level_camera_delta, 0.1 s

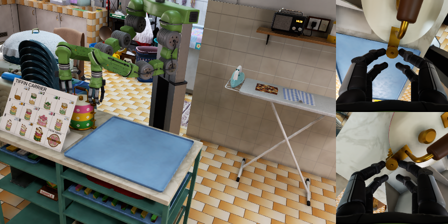R -513 755 1582, 0 100 0, 49 0 -87, 26, tips 18 -21 147, 18 21 146, -18 17 146, -18 -17 146. L -321 755 1522, 0 100 0, 20 0 98, 26, tips 19 21 147, 18 -21 146, -18 -17 146, -18 17 146. Base. Camera 1761, 5 46 89, 99 -11 0

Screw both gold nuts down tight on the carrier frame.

R501500498500485500494t500502500i500495500m500499500r500501500 L501500503500484500484t500497500i500504500m500502500r500498500 B500500500
